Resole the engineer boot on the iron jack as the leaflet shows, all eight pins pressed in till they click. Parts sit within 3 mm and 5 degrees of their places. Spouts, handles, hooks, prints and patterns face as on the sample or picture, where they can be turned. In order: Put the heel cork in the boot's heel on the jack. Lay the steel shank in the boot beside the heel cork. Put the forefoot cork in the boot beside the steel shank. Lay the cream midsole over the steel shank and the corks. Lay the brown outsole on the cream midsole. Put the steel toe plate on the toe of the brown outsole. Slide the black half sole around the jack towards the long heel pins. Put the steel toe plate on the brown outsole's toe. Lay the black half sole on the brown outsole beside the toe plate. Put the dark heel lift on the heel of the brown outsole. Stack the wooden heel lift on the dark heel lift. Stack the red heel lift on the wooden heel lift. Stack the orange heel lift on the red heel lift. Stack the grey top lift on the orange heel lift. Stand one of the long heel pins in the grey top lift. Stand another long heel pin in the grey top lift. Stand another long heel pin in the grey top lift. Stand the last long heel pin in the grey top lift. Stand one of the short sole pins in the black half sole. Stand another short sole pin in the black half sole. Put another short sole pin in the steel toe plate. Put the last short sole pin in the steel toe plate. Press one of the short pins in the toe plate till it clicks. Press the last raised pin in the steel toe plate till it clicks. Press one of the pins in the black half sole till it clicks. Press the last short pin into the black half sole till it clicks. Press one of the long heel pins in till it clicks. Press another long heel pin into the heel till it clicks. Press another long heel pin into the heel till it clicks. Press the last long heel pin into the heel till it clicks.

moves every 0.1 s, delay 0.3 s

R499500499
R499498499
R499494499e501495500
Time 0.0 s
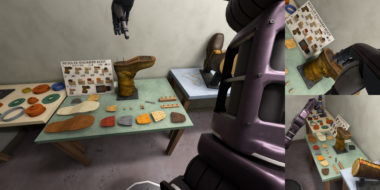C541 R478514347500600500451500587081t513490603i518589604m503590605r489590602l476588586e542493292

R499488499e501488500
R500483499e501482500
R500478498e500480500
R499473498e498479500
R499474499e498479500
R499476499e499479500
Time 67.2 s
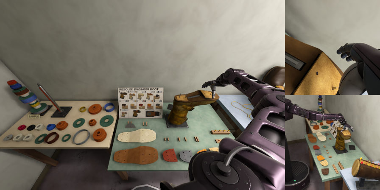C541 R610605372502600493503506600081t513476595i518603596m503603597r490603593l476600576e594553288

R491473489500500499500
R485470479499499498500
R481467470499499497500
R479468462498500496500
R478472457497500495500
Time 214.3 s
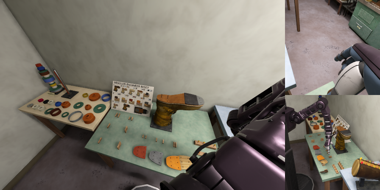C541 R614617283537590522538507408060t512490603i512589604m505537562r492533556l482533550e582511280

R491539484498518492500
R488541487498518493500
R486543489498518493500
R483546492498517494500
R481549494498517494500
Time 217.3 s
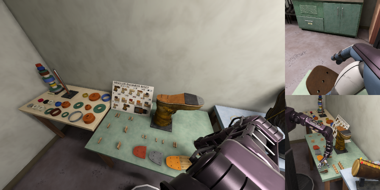C541 R603670268562576483474500403081t513489603i520586605m505588605r492533556l482533550e592576286

hold
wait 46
R499506499
R499514498
R499518497
R499517497500501499500
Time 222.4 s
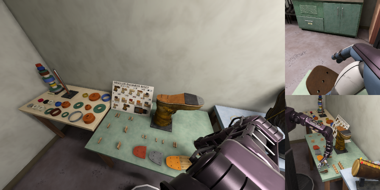C541 R603670268562576483474500404081t513489603i520588605m505590605r492533556l482533550e592576286

R499513498
R499509500
hold
hold
hold
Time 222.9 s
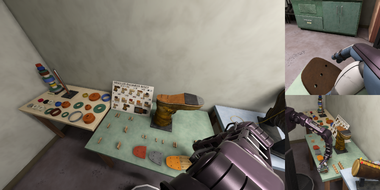C541 R603678267563576482473500404081t513489603i520588605m505590605r492533556l482533550e590584284

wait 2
Rt499502500i500499500m500498500
Rt499515501i500488500m500487500
Rt500512501
Ri500491499m500488500
Rt500506501i500503500m500499500
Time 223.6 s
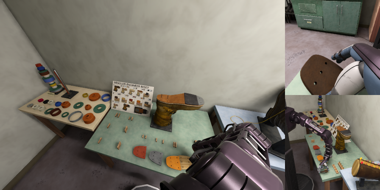C541 R602679267563576482473500404081t513491603i520586605m505588605r492533556l482533550e589585284

Rt499512502i500500502m500497501r500500498l500500499
Rt499518501i500496502m500494500l501500498
Rm500490500r500500497
Rt500516500i499493501l501500498
R499500499r500500498l500500498
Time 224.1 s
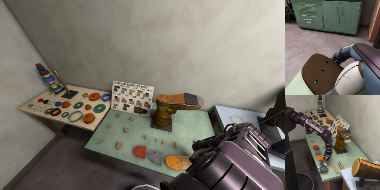C541 R603679267563576482473500404071t513499605i520582606m505583605r492534555l482533549e589585284

Rr500500498l500500498
Ri500494501r500500498l500500498
R499499500
R499497500r500500498l500501498
R499494500
R499486500
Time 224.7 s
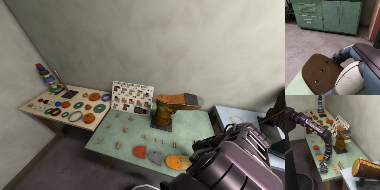C541 R603679267563576482473500404070t513500604i520581606m505583605r492533551l482533546e589585284

R500476500500501500500r500501498l500501499
R500463501502508499500
R499455501503514499500
R499454502504518499500
R499457503504520499500
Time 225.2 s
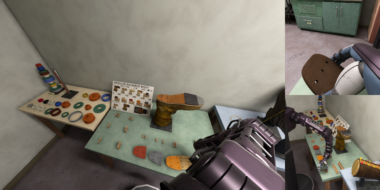C541 R603672267562576482471500404070t513500604i520581606m505583605r492534548l482535544e591579285

R498460504503520500500r499501499l500500499
R497463505503520500500
R497466506503520500500
R497468507503520501500
R496470508503520501500
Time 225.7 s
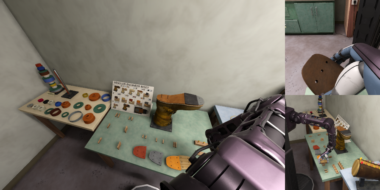C541 R602650268555577468442507419070t513500604i520581606m505583605r492535547l482535543e594554288

R495472509503520501500
R494474510503520502500e500478490
R494475510504520502500
R493476511504519502500
R492477512504519501500
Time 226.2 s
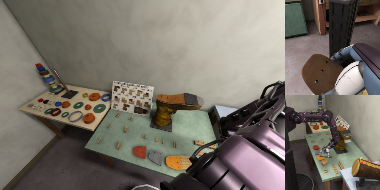C541 R600634272540580455417510444070t513500604i520581606m505583605r491535547l482535543e592538286

R491479514504519502500
R490480514505520502500
R490481515505520502500
R490482514505519501500
R489482515506519501500
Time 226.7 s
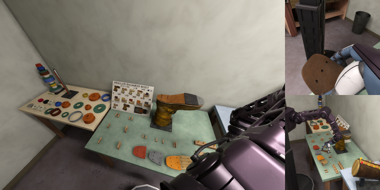C541 R595623279520585451403510477070t513500604i520581606m505583605r491535547l482535543e592528281

R488484516506519501500
R487485517506519501500
R487485517507519501500
R487486517507519501500
R487486517507518500500
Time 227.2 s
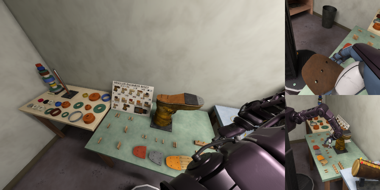C541 R590614287502590456401509512070t513500604i520581606m505583605r491535547l482535543e591520275

R486487518507518500500
R486487519507519499500
R485488519507519499500
R485489519507519498500
R484489520507519498500e498492484
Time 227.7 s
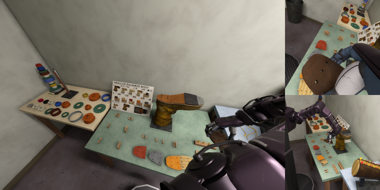C541 R583607297489595469411505545070t513500604i520581606m505583605r491535547l482535543e590513268

R484489520506518498500e498493485
R483489521506518498500
R483490521506519497500
R482491522506519496500
R482491523505519496500
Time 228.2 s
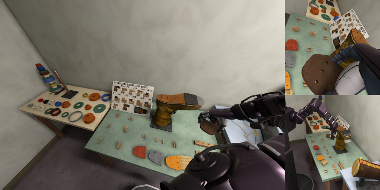C541 R576601308485598485431501572070t513500604i520581606m505583605r491535547l482535543e588508260

R481491524504519496500
R481492525504519496500
R480492526503519496500
R480492527503519496500
R479493529502520496500
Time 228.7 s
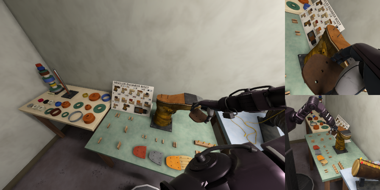C541 R567597320489599498459498591070t513500604i520581606m505583605r491535547l482535543e585504257

R478493531502520497500
R476494532501520497500
R477495531501518497500
R485497519501511498500
hold
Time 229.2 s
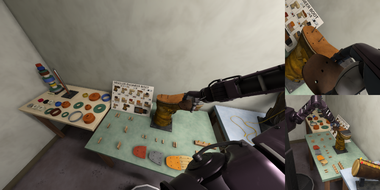C541 R557593335496600503493496600070t513500604i520581606m505583605r491535547l482535543e582503266

hold
hold
R497500502500501500500
R487499518500507500500
R476498534500514499500i499495501m500489501r500501500e483508537
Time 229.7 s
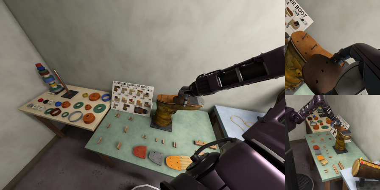C541 R553592342499600504507496600070t513500604i520581606m505583605r491535547l482535543e578503275

R469501544498515499500e474510546
R467504546497511500500e473516547
R470509543498506500500e477521542
R475514536499502501500
R484517523
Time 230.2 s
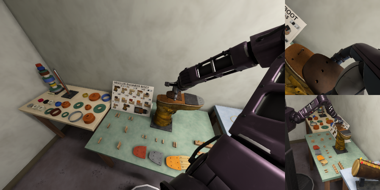C541 R543592356500600502524498597070t513500604i520581606m505583606r491536547l482535543e572505288

R492516511500499500500
R497509503
hold
R500499499
hold
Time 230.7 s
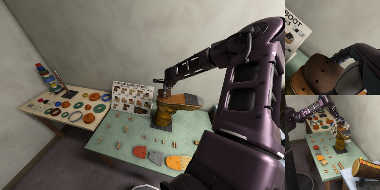C541 R535600369500600499527501596070t513500604i520581606m505583606r491536547l482535543e562514304

hold
R499507496501500499500
R498514494
R499519495500500499500
R500519498
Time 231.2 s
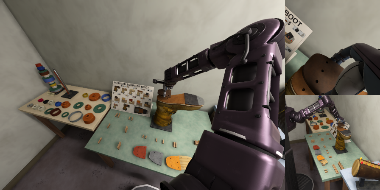C541 R535601369500600500527500596070t513500604i520581606m505583606r491536547l482535543e562515305

R500516499
R499510499
R499505499
hold
hold
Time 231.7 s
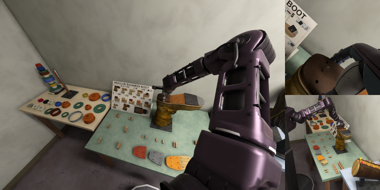C541 R535610368501600500527499596070t512500604i519581606m505583606r491536547l482535543e562520308

hold
hold
hold
R500500498t499516501i501495501
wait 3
R499500499
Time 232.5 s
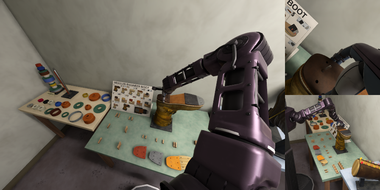C541 R535611368501600500527499596070t512500604i520581606m505583606r491536547l482535543e562521308

Rt500512501i499497501m499492500
Rt500504500i500499500m500497500
Rt500499500i500501500m500501500
Rt500497500i500503499m500503500
Rt500495500i500504499m500504500
Rt501491498i500504499m500505500r500500503l500499503
Rt501493499i500504499r500499503
Rr500498506l501498505
Rr500499503l501499502
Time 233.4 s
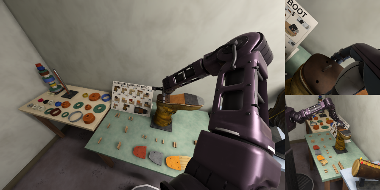C541 R535611368501600500527499596079t512495605i520585605m505587606r491536547l482535543e562521308

Ri500501500r500500503
Rr500500502l500500501
Rl500499502
R499497499r500500502
R499487499l500500501
R500475499r500500501l501501501e499483490
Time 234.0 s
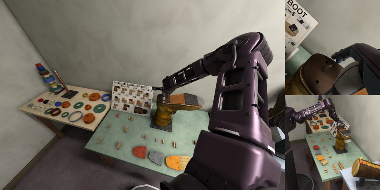C541 R535611368501600500527499596081t513489603i520588605m505590606r491534553l482533547e562521308

R500468498e499479487
R500468495500498499500e502480485
R502473487499493500500l500500501e512483480
R506478477498488500500e520485474
R509483469498484500500e525488470
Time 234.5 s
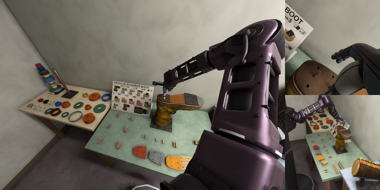C541 R535601368501600501527499596081t513489603i520588605m505590606r491534555l482533549e562515305

R509487465497482500500
R508492465496481500500
R507495468496480500500
R507498470497480500500e517497473
R506500471497481500500e516499476
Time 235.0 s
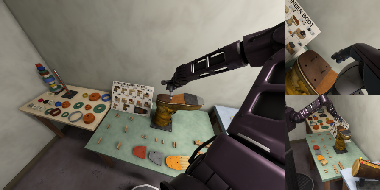C541 R538591354501600497502503600081t513489603i520588605m505590606r491534555l482533550e571508291

R506503472496480500500e512498480
R506504473496480500500
R505506474496480499500
R505507475497480499500
R505508476497480499500
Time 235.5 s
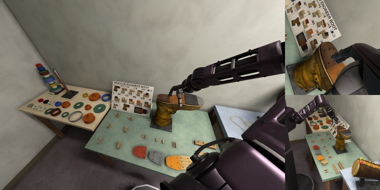C541 R542591339502600492467508594081t513489603i520588605m505590606r491534555l482533550e579505278

R505509477497479500500
R504510478497479500500
R504511479497479499500
R504512480497480499500
R504512481497480499500
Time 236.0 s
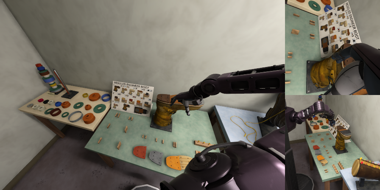C541 R545595326506599489436512576081t513489603i520588605m505590606r491534555l482533550e590514268

R504513482497480500500
R504514482497480500500
R504515482497480500500
R504515483497480500500
R504515484497480500500e502507504
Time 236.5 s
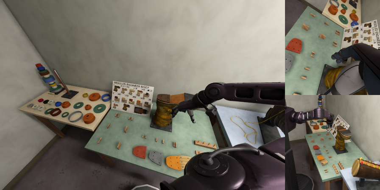C541 R548602316510599487413516547081t513489603i520588605m505590606r491534555l482533550e597525264

R504516485497480500500e500507508
R504517486498480500500e501508507
R504517486498480501500
R504517486497480501500
R504518486497480500500
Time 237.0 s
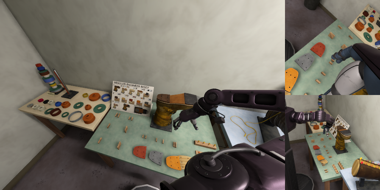C541 R551610308515598486402517513081t513489603i520588605m505590606r491534555l482533550e599530265

R504519487497480500500
R504520488497480500500
R504520489497480501500
R505520489497480501500
R505521489497480501500
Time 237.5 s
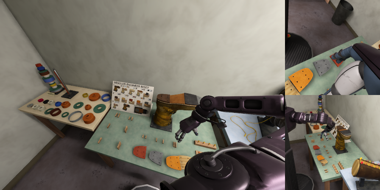C541 R554619301518598488404515477081t513489603i520588605m505590606r491534555l482533550e599535270

R504522490497480501500
R505523491497480501500
R505523491497481500500
R505524491497481500500
R505524492497480501500
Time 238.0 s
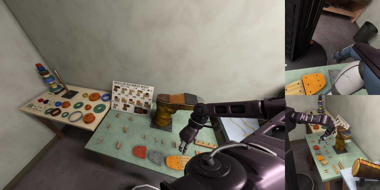C541 R556631295520597489418510443081t513489603i520588605m505590606r491534555l482533550e598543277

R506526493497480501500
R505525494497482500500
R503516496498488500500
hold
hold
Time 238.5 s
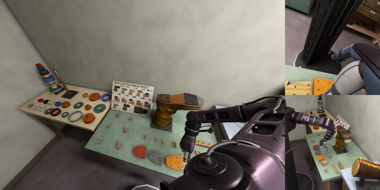C541 R560644291521597491443505418081t513489603i520588605m505590606r491534555l482533550e596552285

hold
hold
hold
R498499501
hold
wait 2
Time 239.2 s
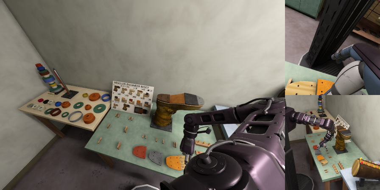C541 R561647291522597492449504414081t513489603i520588605m505590606r491534555l482533550e594556287

R502513498499492500500
R506525496497484500500
R508533496496481500500
R508535498497480501500
R509537499497481501500
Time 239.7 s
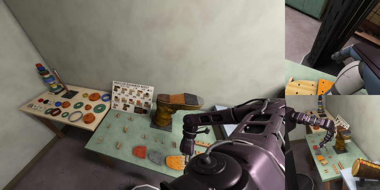C541 R561650291522597492456503410081t513489603i520588605m505590606r491534555l482533550e594557288

R509537500498482500500
R506532501499488500500
R502524501500493500500
R500513500
hold
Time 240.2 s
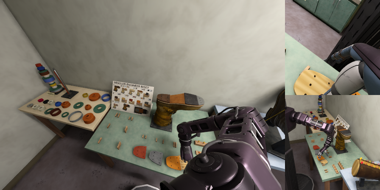C541 R566669290523597494487497401081t513489603i520588605m505590606r491534555l482533550e587573294

hold
hold
R499510501498501498500
R499520502497501496500
R500521502
